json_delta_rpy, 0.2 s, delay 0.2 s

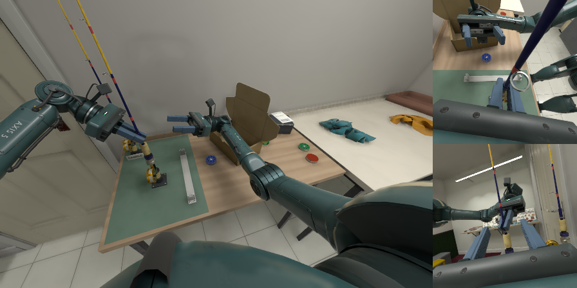R 553 -10 244, -19 93 32, 98 19 2, 60. L 519 95 234, -19 -74 -65, -97 24 0, 10. Base. Head -17 41. Camera 109 -25 518, 72 -22 -66, -30 -95 0

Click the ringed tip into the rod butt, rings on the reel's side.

{"left": {"position": {"x": 1.0, "y": 0.1, "z": 0.0}, "rotation": {"roll": 0.1, "pitch": 0.0, "yaw": 13.8}, "grip": 0.00}}
